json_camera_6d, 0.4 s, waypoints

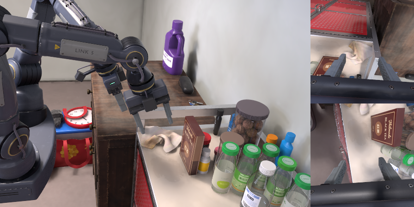R 2 57 882, 26 79 55, 94 -34 5, 71. L -113 -8 1056, 28 77 57, -24 -52 82, 71. Camera 716, 9 -85 -51
{"right": {"position": [0.002, 0.057, 0.882], "rotation": [-0.222, -0.506, 0.833, 0.941, -0.336, 0.046], "gripper": 0.071}, "left": {"position": [-0.113, -0.008, 1.056], "rotation": [-0.928, 0.370, -0.042, -0.244, -0.520, 0.819], "gripper": 0.071}}

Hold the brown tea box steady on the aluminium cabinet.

{"done": true}
